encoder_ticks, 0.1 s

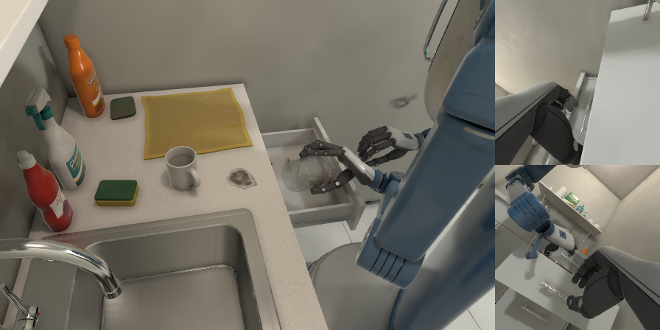R joints -39 30 -12 81 -17 61 23, 252 -260 88, 57 56 -60, 43 42 80, 30, tips 21 41 177, 30 92 178, 6 92 178, -18 93 173, -39 95 156. L joints 1 11 -86 80 -90 -99 63, 380 -5 160, 72 61 -34, -66 46 -59, 107, tips 22 -4 177, 29 -132 178, 6 -131 178, -18 -127 172, -39 -127 155. Torso joints 563. Camera 138 781 989, 37 -59 -71, -83 -56 3
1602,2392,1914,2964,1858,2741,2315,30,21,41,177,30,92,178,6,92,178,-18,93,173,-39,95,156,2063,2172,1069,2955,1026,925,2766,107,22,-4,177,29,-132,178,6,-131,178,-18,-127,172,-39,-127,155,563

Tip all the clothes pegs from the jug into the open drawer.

1602,2392,1914,2964,1858,2741,2315,30,21,40,177,30,92,178,6,92,178,-18,93,173,-39,95,155,2058,2175,1089,2981,1058,940,2847,92,21,-26,177,29,-120,179,6,-124,178,-18,-125,172,-39,-129,154,563
